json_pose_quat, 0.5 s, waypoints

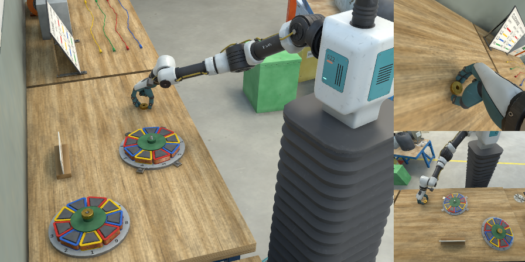R 329 -769 15, 0 0 -100, 57 -82 0, 41, tips 15 19 124, 24 75 125, 6 75 125, -10 40 67, -22 39 60. Base. Camera 1057 851 1093, -43 -70 -57, -85 52 0
{"arm": {"position": [0.329, -0.769, 0.015], "rotation": [0.001, 0.954, 0.300, 0.002], "gripper": 0.041, "thumb": [0.015, 0.019, 0.124], "index": [0.024, 0.075, 0.125], "middle": [0.006, 0.075, 0.125], "ring": [-0.010, 0.040, 0.067], "little": [-0.022, 0.039, 0.060]}, "base": [0.000, 0.000, 0.000]}

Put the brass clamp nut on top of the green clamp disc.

{"arm": {"gripper": 0.031, "thumb": [0.015, 0.021, 0.124], "index": [0.024, 0.071, 0.125], "middle": [0.006, 0.066, 0.125], "little": [-0.021, 0.039, 0.060]}}
